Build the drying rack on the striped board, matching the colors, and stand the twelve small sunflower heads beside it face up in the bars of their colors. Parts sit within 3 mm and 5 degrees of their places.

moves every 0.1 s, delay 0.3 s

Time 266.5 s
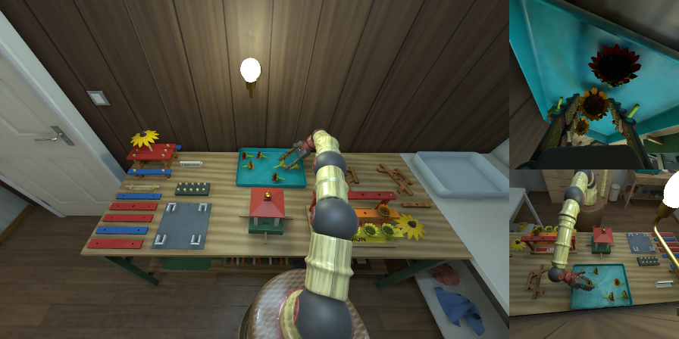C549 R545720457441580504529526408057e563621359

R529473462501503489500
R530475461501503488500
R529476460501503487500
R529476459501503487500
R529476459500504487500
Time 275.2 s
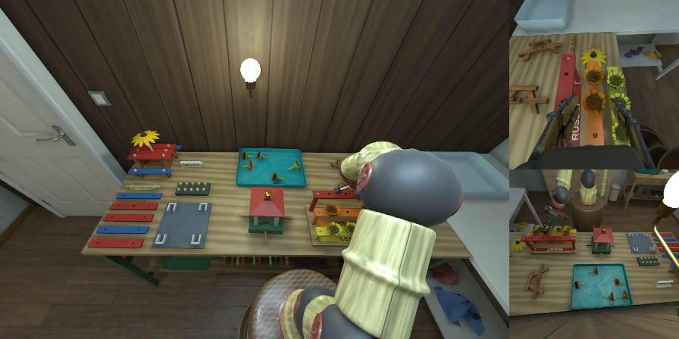C549 R618679362556583500500500400065e548555287

R499492499
R499494499
hold
hold
hold
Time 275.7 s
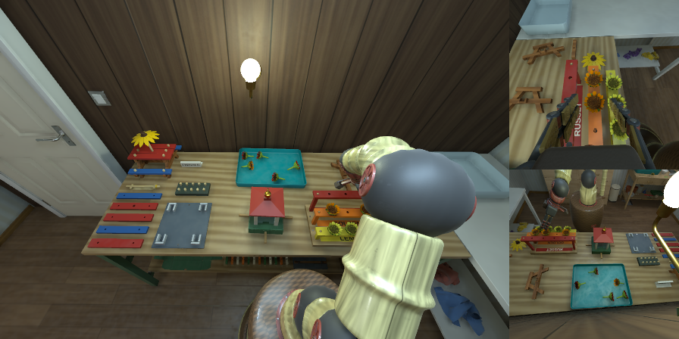C549 R617673362556583500500500400065e547553284

B501501500
B503508500
B507520500
B511532500
B515543500
B518551501
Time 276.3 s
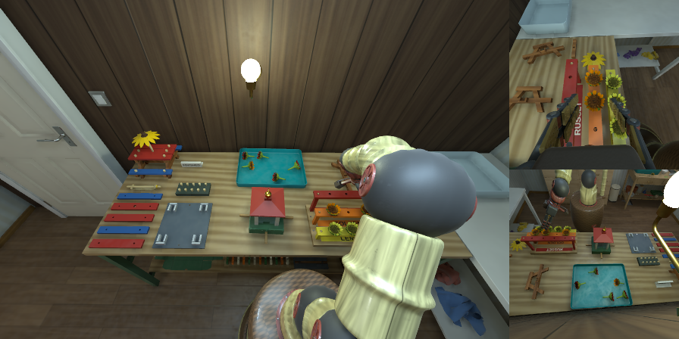C549 R616674362556583500500500400065e546553284

B520557501
R502499499 B521560501
B522560500
B521556500
B518550500
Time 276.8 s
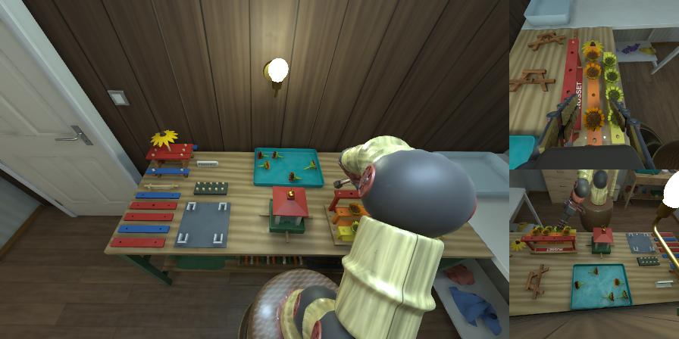C549 R617673362556583500500500400065e547552284

B515542501
B511532501
B507520500
hold
hold
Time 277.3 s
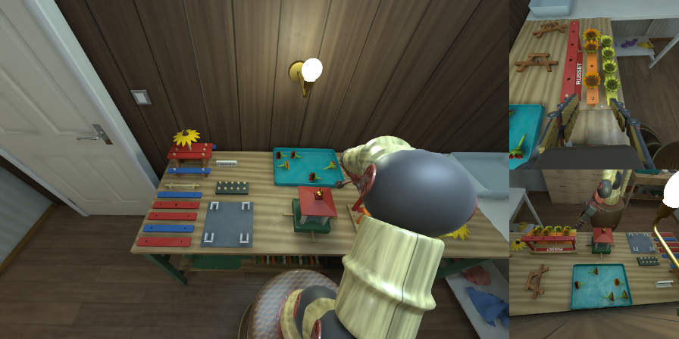C549 R618672362557582500500500400065e550552284

hold
hold
hold
hold
hold
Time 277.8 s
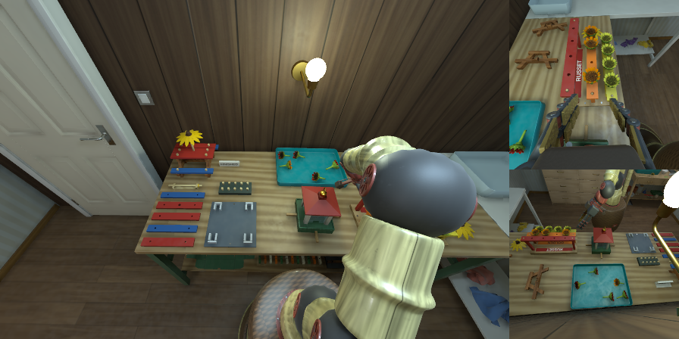C549 R617673362556583500500500400065e546553284

hold
R499498500500500501505
R495498508500500503500
R489499518500501506500
R482500531500502511500
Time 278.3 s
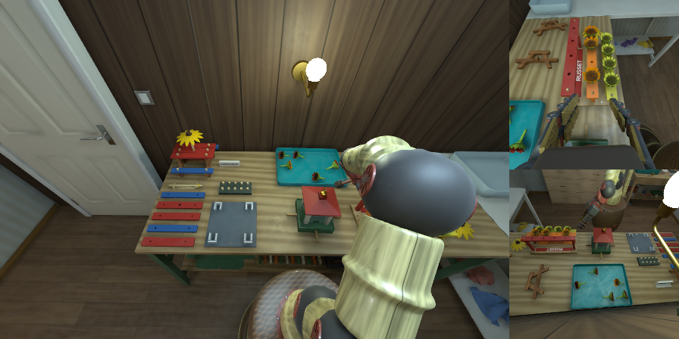C549 R617673362556583500500500400065e547552285

R478500541501502516500
R475499547501502518500
R474499548501502518500
R473499549502502519500
R473499549502502519500
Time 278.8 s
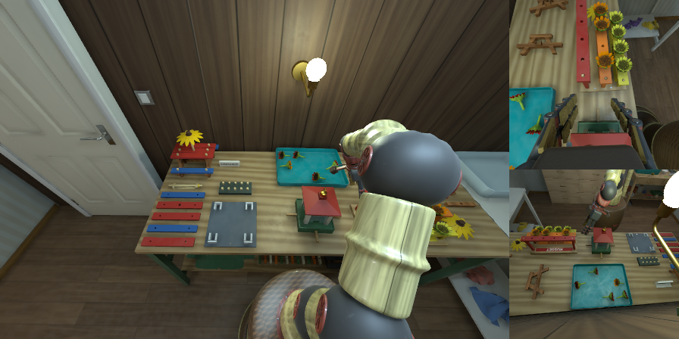C549 R608673380536593498497499400070e551553298

R473501548502502519500
R473505548503502518500
R475513547503503518500
R476519545503503517500
R477525542503502516500
